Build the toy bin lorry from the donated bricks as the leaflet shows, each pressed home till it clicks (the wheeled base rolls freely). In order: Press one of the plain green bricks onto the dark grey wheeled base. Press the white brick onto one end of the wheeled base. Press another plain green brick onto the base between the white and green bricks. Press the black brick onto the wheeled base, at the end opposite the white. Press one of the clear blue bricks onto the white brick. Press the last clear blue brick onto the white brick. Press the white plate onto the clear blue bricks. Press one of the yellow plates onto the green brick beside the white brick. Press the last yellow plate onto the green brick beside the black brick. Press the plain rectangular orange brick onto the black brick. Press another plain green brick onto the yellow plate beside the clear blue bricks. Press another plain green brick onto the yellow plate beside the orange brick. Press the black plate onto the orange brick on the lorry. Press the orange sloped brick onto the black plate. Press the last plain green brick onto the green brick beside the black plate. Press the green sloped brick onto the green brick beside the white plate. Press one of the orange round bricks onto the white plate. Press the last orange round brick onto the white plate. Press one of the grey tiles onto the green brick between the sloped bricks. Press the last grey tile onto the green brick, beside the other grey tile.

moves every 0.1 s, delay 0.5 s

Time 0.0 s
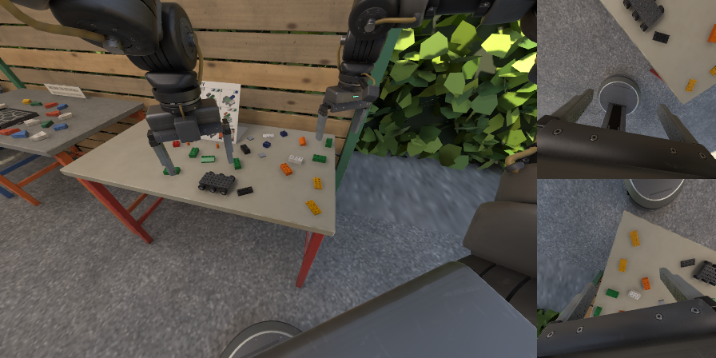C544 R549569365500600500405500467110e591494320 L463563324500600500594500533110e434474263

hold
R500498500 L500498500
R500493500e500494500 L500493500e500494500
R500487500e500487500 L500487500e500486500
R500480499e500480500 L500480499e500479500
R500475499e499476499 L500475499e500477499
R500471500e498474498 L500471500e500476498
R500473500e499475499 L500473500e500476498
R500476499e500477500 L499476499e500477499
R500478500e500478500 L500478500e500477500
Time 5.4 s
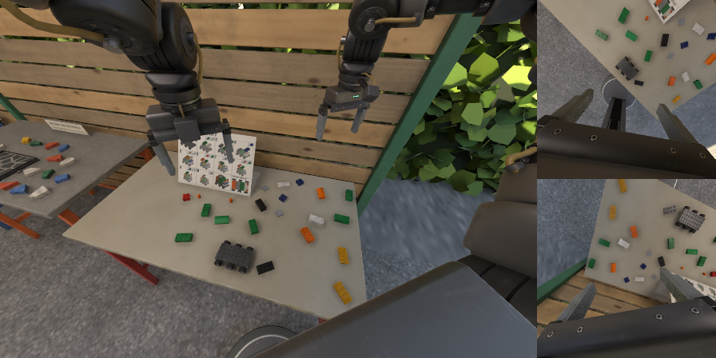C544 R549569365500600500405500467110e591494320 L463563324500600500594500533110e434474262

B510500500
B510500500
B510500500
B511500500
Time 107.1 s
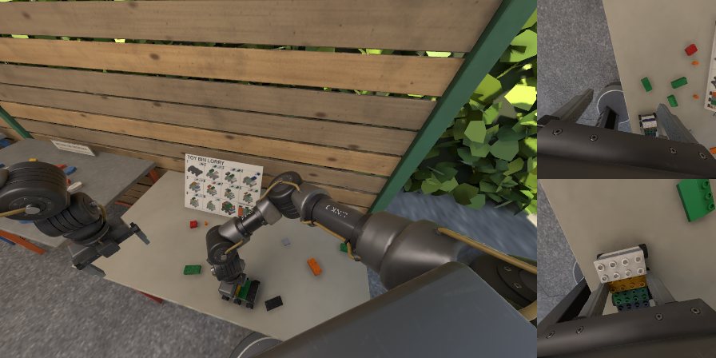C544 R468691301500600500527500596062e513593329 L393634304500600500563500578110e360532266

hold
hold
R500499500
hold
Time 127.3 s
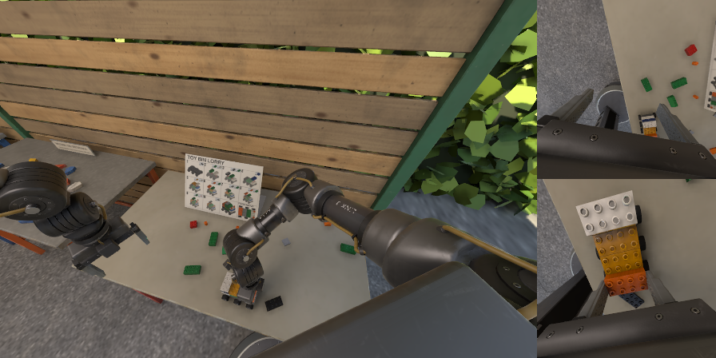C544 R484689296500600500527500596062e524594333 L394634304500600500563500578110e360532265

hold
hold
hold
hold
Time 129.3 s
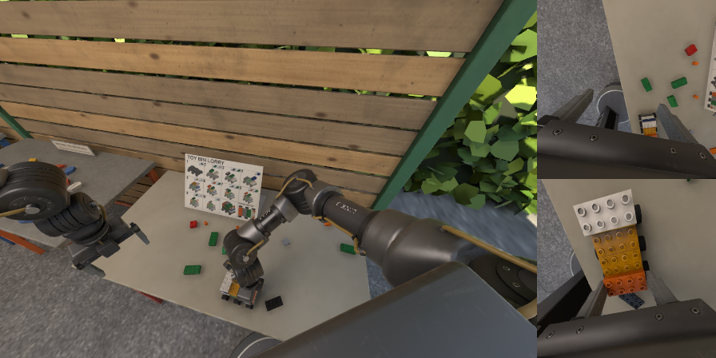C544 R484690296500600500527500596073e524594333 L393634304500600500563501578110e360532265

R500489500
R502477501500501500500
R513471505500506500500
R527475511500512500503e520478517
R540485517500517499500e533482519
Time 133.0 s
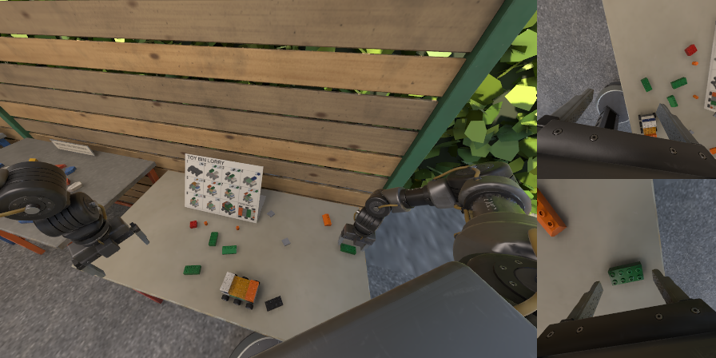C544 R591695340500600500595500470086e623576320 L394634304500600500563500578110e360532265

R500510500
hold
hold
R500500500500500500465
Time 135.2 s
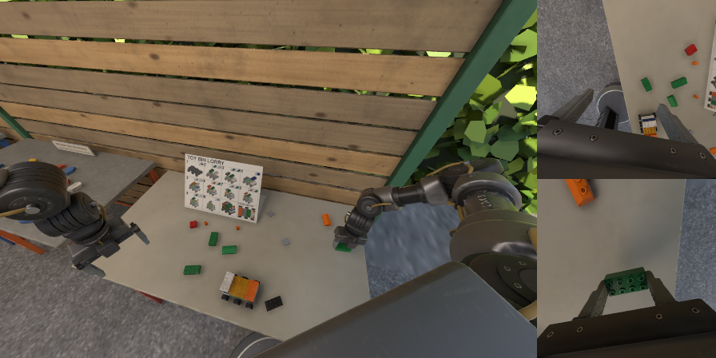C544 R574690335500600500600500492062e617576325 L393634304500600500563501578110e360532265

R444493481500479500500
R444494481500479500500
R445494481499479500500
R445494481500480500500
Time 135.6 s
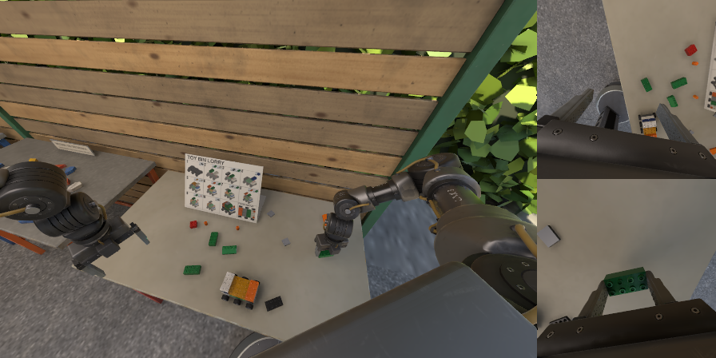C544 R555688329500600500599500517062e607579332 L393634304500600500563501578110e360532265

R445493481500479500500e433503509
R445494481500479500500e433501505
R445493482500479500500
R445494481500480500500
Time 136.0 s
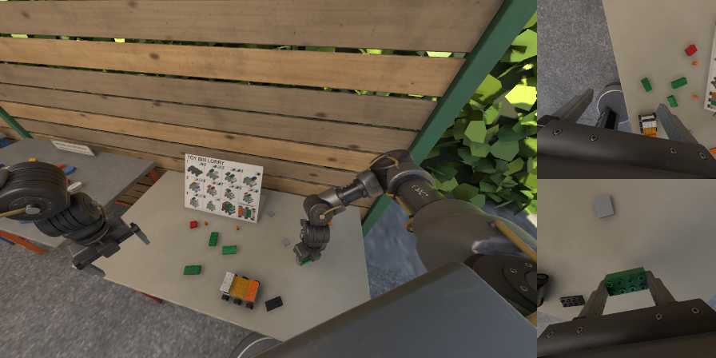C544 R534685321500600500590500544062e586583340 L394634304500600500563501578110e360532265

R445494481500480500500
R445493481500479500500
R445493481500479500500
R449495482500481500500
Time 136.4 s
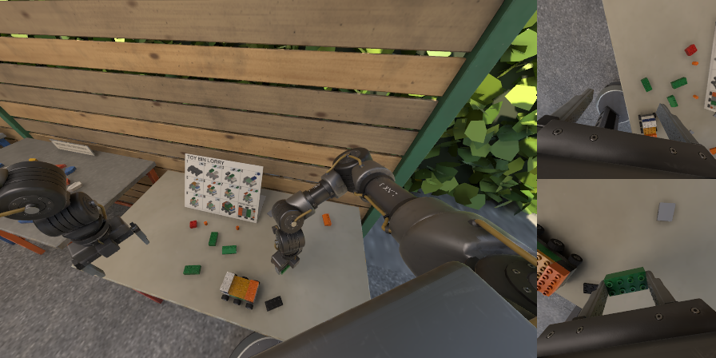C544 R509682313500600500571500570062e554584344 L394633304500600500563501578110e360532265

R453497483500483500500
R461500487500485501500
R469503490500488501500
R480505493
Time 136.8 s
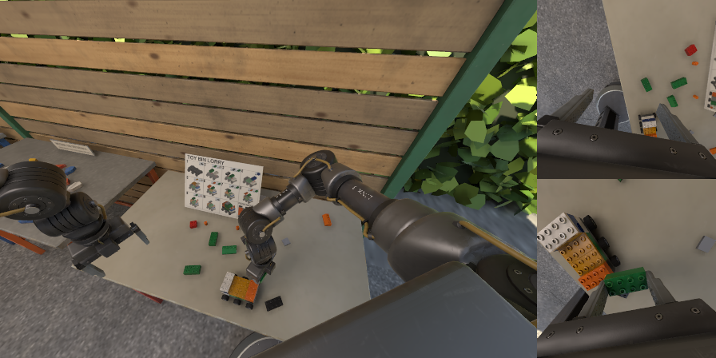C544 R490680307500600500552500585062e536584342 L393633304500600500563501578110e360532265

R487505495
hold
R498501499500500500500
hold
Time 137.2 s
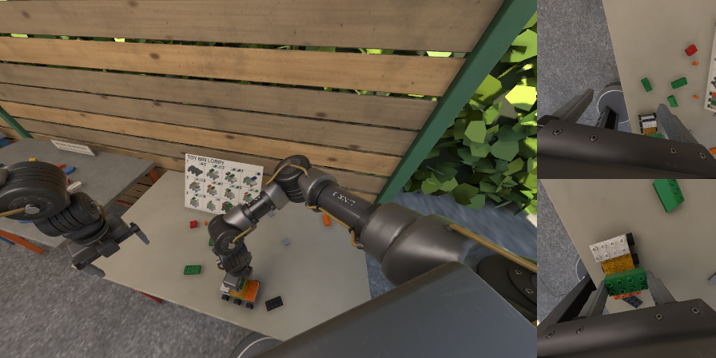C544 R473679301500600500531500595062e518584335 L394634304500600500563500578110e360532265

hold
hold
hold
hold
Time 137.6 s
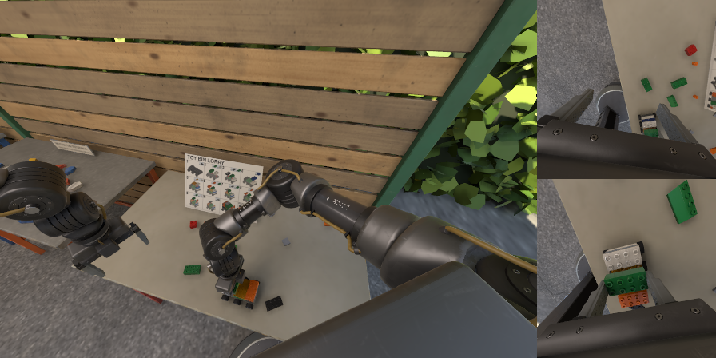C544 R468681300500600500528500596062e512585332 L394634304500600500563501578110e360532265

R501502501500499500500
R502503502
R502505501
R501507501
R501508500
R500508500
R500508500e497502497
R499509500
R499508500
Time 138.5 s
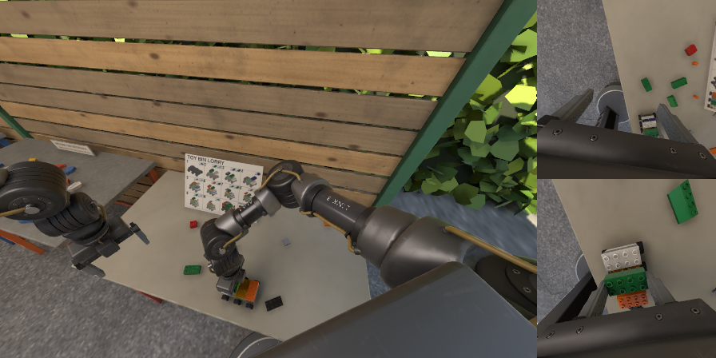C544 R469682300500600500527500596062e513585332 L394634304500600500563501578110e360532265

R499506500
R499503499
R499502499
R500504499
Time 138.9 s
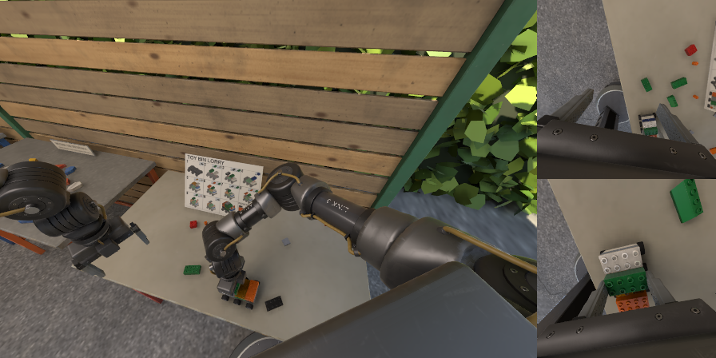C544 R469685300500600500527500596062e512587331 L394634304500600500563501578110e360532265

R500507499
R500510500
R501513500
hold
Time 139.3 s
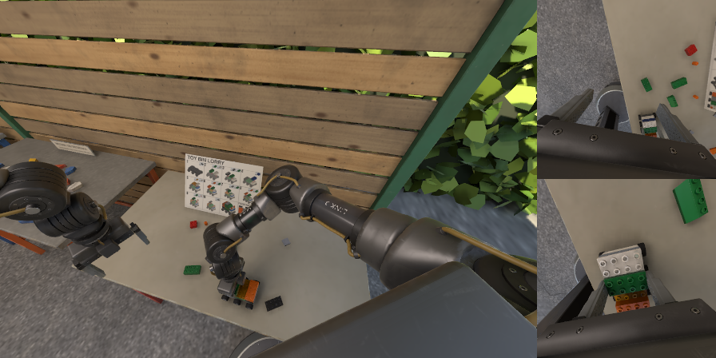C544 R468688300500600500527500596062e512588330 L394634304500600500563501578110e360532265

hold
hold
hold
hold
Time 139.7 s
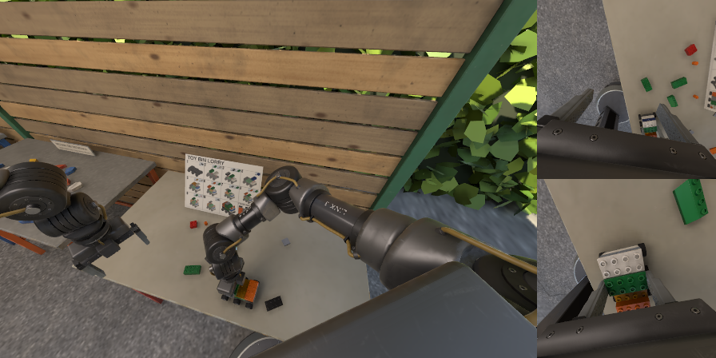C544 R468688301500600500527500596062e511589330 L393634304500600500563500578110e360532266

hold
hold
R502505499
R502501499500500500515
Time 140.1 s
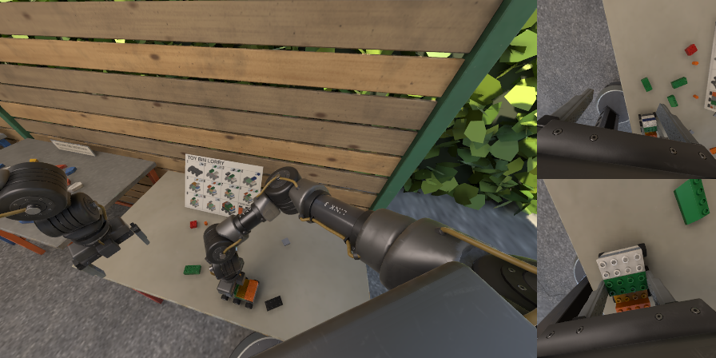C544 R468689301500600500527500596063e511589330 L393634304500600500563500578110e360532266

R501500500
R500500500
hold
hold
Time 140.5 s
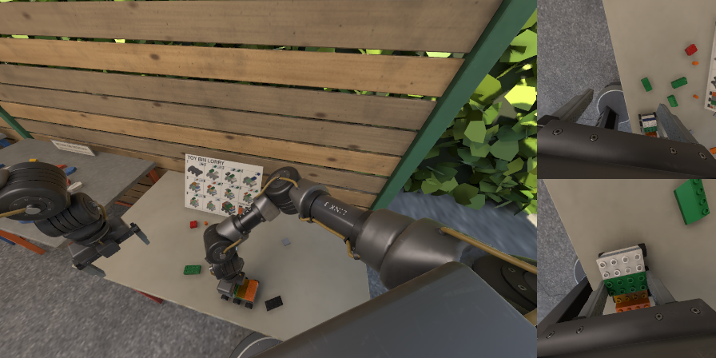C544 R468689301500600500527500596063e512589330 L393634304500600500563500578110e360532266

hold
hold
R500488500 L503508502500492499500
R504475500 L507516504501483499493
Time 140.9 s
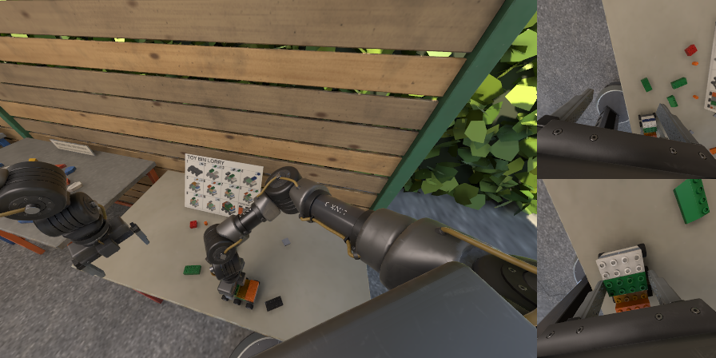C544 R468689300500600500527500596078e512589329 L394634304500600500563501578110e360532265

R520470502 L511525506501473500500
R539474505 L513531508500466500489
R554481506 L515534509500462500500
R560487507 L516535509500461500496
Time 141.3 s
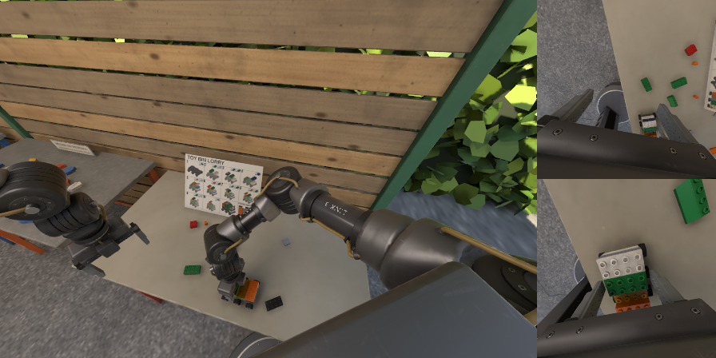C544 R468689300500600500527500596078e512588330 L394634304500600500563500578110e360532265

R561492506 L516535509500461500500e512527518
R560493506 L515535508500460500496e513528517
R560493505 L514535508500460500500
R561493506 L515535508500460500495
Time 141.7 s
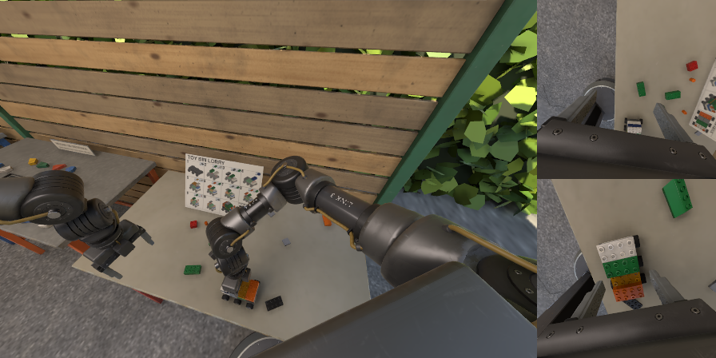C544 R475679301500600501527499596078e518583336 L397642306500600500535500594099e362539270

R560493506e557490508 L515535509501461500500
R560494506 L515535509501461500500
R557493505 L514535509500461500500
R552494505 L514535508500461500500
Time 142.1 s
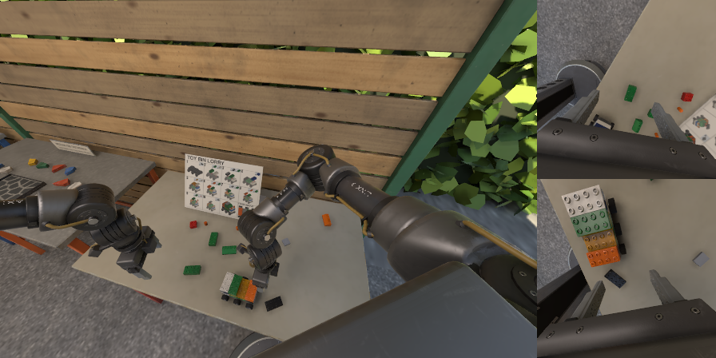C544 R498675303499600500527500596078e536580343 L403656310500600500483500598091e366550277

R539495504 L514535508500461500500
R526497503 L514535508501461500500
R512499501 L512534508501463500500
L510532506500466500500
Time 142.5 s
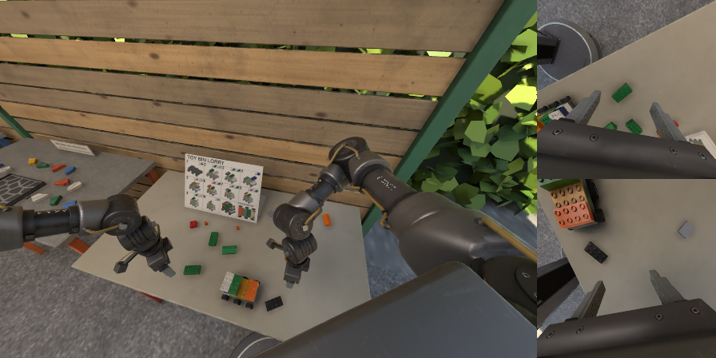C544 R522672305499600500527500596078e559577346 L408670313500600500435500576086e371564281

R500500500 L507526504500476500500
L504519503500487500500
L502510502501495500500
hold
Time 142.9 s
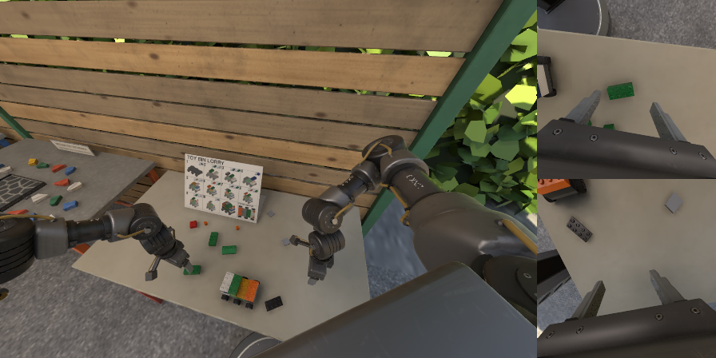C544 R538670307499600500527500596078e579575344 L414684316500600500405500532086e377578284

hold
hold
L500508499
L501516499
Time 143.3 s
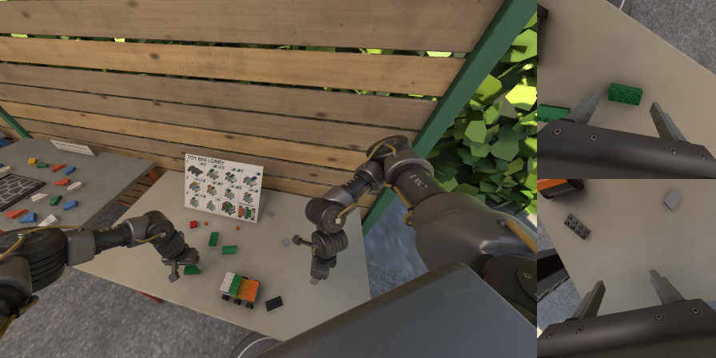C544 R540670307500600500527500596078e582574344 L417695318500600499400500497086e384588284

L502520499
L501517500
L500511500
hold
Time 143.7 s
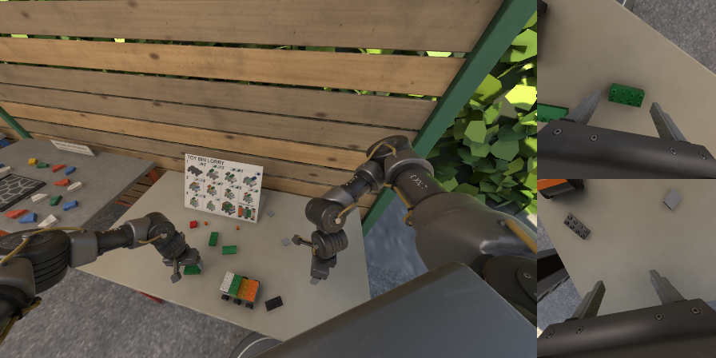C544 R540670307500600500527500596078e581574344 L417696319500600500400500496086e384589284

hold
L500499500500500500466
hold
hold
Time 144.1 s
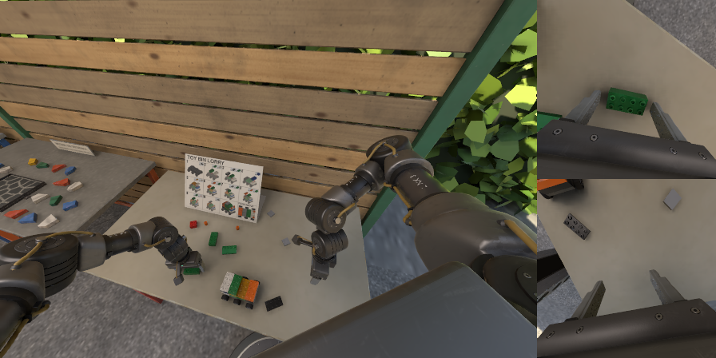C544 R539670307500600500527500596078e581574344 L418702318500600500400500496086e386593283

hold
hold
hold
hold
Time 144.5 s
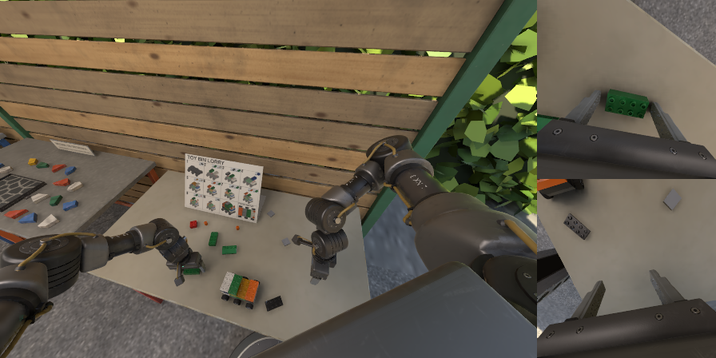C544 R539670307500600500527500596078e581574344 L418703318500600500400500496082e387594283

hold
L500489500
L501477499500498501500
L506463498500490501500e489478503
L515457494500482500500e490477504
L528461490500475500500
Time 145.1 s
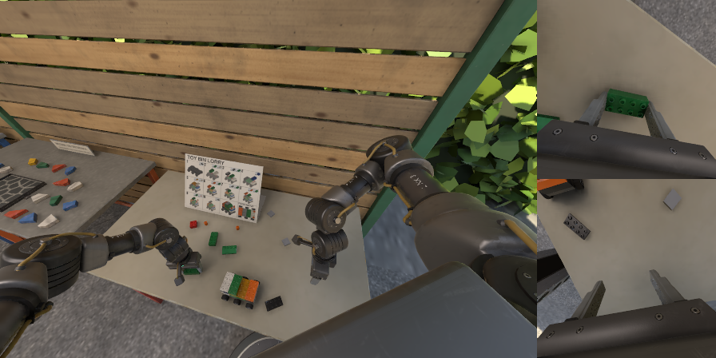C544 R539670307500600500527500596078e581574344 L418703318500600500400500496063e387593283

L541471485499471500500
L550482483499469500500
L553489482499469500500
L553493482500469500500e532504517
